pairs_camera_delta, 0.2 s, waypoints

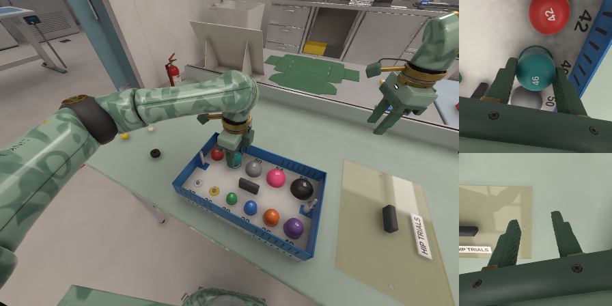R 408 -79 454, 1 65 76, 21 -75 63, 40. L 16 12 495, 0 65 76, 46 -68 57, 45. Base. Camera 456, 0 -65 -76

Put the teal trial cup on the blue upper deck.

R: position x=+0 y=+0 z=+0 | L: position x=+0 y=+7 z=+9 rotation rx=+0.5 ry=-0.4 rz=+0.3 grip=-10 | base forward=+0 left=+0 turn_left=+0.0
